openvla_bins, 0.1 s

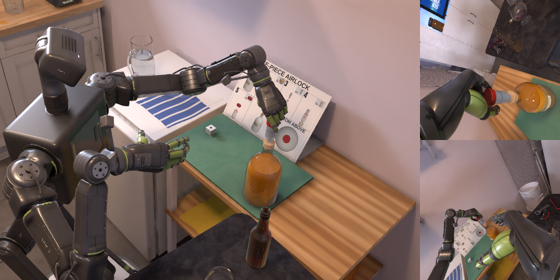R -119 -5 1172, 19 -36 91, 97 19 -13, 96, tips 15 -12 123, 21 106 124, 4 106 125, -13 107 122, -28 104 102. L 200 -52 1471, 29 65 71, -26 -66 71, 26, tips 16 -18 125, 15 -74 126, 6 -43 71, -10 -41 63, -22 -40 57. Base. Camera 1266, 5 -75 -66

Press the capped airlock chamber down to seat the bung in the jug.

128 128 128 128 128 128 255 128 128 128 128 128 128 128 128 128 128 128 128 128 128 128 128 125 126 128 128 128 120 128 128 128 128 128 128 128 128 128 128 128 128 128 128 128 128 128 128
